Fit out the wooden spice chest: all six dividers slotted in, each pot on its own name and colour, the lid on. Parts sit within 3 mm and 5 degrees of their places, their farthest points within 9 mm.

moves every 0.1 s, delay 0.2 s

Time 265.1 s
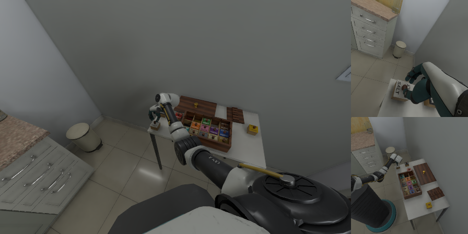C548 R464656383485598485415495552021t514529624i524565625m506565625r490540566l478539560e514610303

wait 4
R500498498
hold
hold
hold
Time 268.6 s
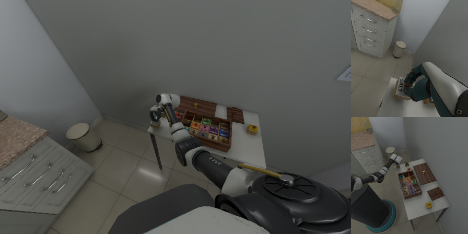C548 R467652382485598485415495553009t515534624i524557625m507558625r491541558l479540553e516612302

R550465497500500501500
R556474497
R560480496r500501499l500501499
R561486496
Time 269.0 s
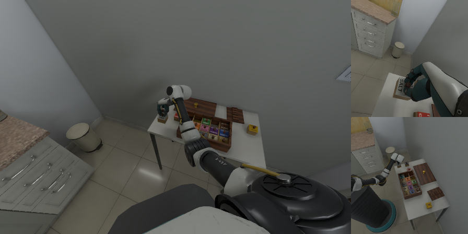C548 R485638382484598486415494553009t515534624i524557625m507558625r490541557l478541552e529615303

R562489496
R563493496
R562495496500500501500
R563497496
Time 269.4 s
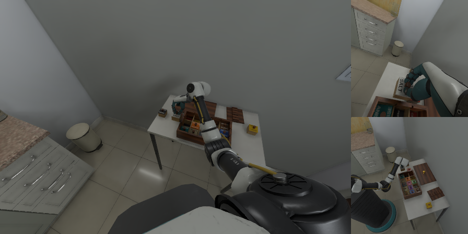C548 R509635381484598486415494553009t515534624i524557625m507558625r490542556l478542551e551616303

R563497496
R563498496
R562499496
R562501496
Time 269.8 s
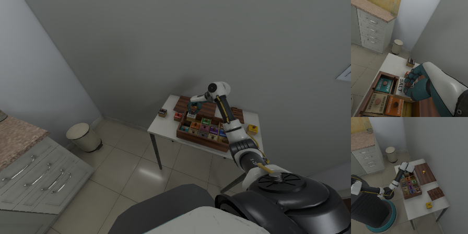C548 R534634380483598486415493553009t515534624i524557625m507558625r490542556l478542551e575610300

R562503497
R561506496501501501500
R555513496
R544521497
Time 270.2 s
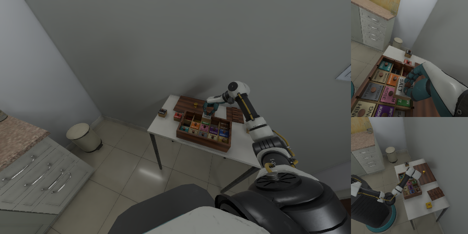C548 R558636379482597486416492553009t515534624i524557625m507558625r490542556l478542551e591600296

R527524498
R512519498
R502512499
R499507499
